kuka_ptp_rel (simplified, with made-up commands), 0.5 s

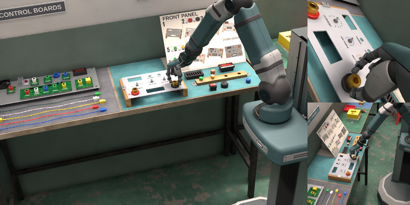R joints 65 27 118 -2 1, 300 -478 76, 1 1 -100, 41 -91 -1, 14, tips 6 28 124, 24 68 125, 7 45 69. Torso joints 587. Base. Camera 742 1171 1117, -16 -81 -56, -97 24 -6

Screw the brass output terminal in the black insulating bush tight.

GRIP(0.0)
SET_thumb({thumb_x 10.3, thumb_y 17.2, thumb_z -2.4})
SET_index({index_x -6.2, index_y -17.6, index_z -4.6})
